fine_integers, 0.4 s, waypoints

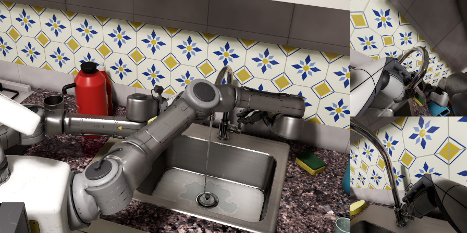R 622 -668 286, 41 66 -63, 91 -30 28, 5, tips 17 41 134, 27 60 136, 6 65 136, -11 53 132. L 514 -529 394, -32 -92 -23, -94 33 0, 19, tips 16 -38 134, 25 -73 136, 7 -72 136, -11 -67 131. Camera -651 -340 1143, 83 -6 -55, -5 -100 3
62172,-66753,28570,-20116,-16642,-11811,500,1708,4135,13362,2664,5974,13592,600,6536,13577,-1112,5308,13155,51362,-52868,39379,10987,-15458,8656,1860,1645,-3780,13406,2540,-7286,13598,674,-7233,13580,-1117,-6659,13083

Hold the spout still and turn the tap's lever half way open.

61439,-67601,29247,-20099,-16566,-11772,1082,1604,3589,13321,2613,6389,13510,641,6939,13585,-1113,5999,13153,51619,-51774,39681,10984,-15456,8650,2509,1549,-3295,13395,2544,-7801,13603,676,-7741,13583,-1119,-7261,13073
